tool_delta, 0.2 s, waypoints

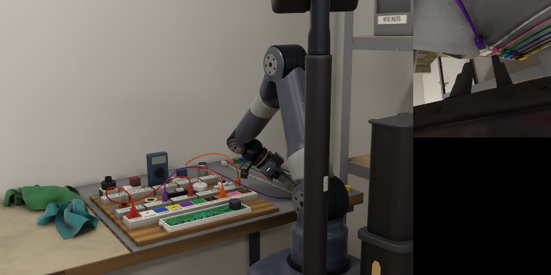R 260 497 1477, 73 67 -8, 10 0 99, 34. Base. Camera 547, -1 22 98, 100 3 0

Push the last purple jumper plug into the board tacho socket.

R503501502501501500500 B500500500
